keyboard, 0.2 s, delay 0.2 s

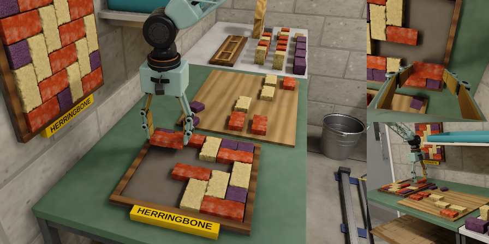R -44 548 828, 2 100 7, -96 0 27, 105. Base. Camera 622, 0 52 85, 100 -1 0

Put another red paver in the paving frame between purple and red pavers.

> f6 x12
